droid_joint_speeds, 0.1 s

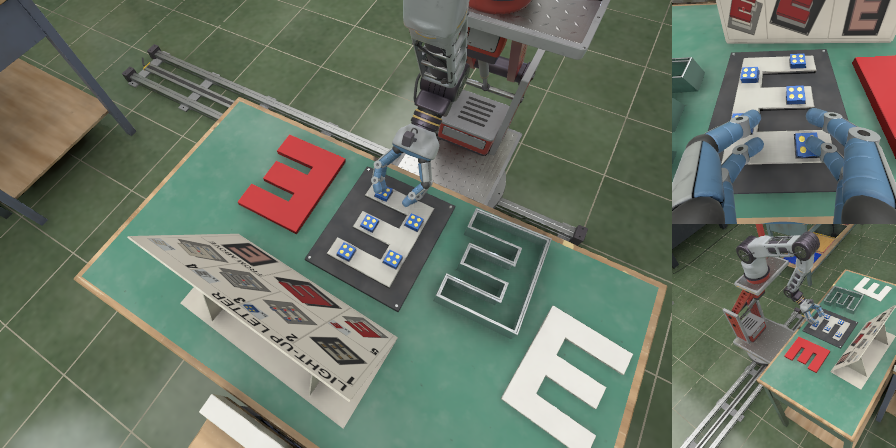R joints -1 67 141 1 -76 91, 572 4 55, 74 0 -67, -1 -100 0, 50, tips 18 -33 147, 18 33 146, -18 34 147, -18 -33 147. Torso joints 615. Base. Camera 994 173 801, -35 -29 -89, -52 85 -7

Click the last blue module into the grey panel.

[-0.01, 0.08, -0.08, 0.01, 0.00, 0.01, 0.60, 0.000, 0.000, 0.000, 0.000, 0.000, 0.000, 0.000, 0.000, 0.000, 0.000, 0.000, 0.000, -0.001, 0.000, 0.000, 0.00]
